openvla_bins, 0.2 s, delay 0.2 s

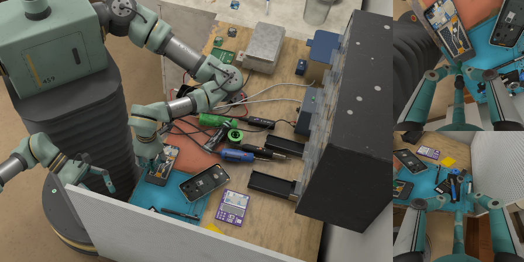R -266 192 1229, 77 61 20, -51 77 -37, 36, tips 0 -26 146, 23 13 147, -22 12 146. L -147 100 1346, -2 57 82, 96 25 -16, 6, tips 0 14 146, 9 -5 147, -8 -3 146. Base. Camera 1259, 1 -58 -82

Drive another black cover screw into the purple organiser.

128 128 128 128 128 128 64 128 128 128 128 128 128 128 128 128 129 128 128 127 178 199 62 128 128 128 128 128 128 128 128 128 128 128 128
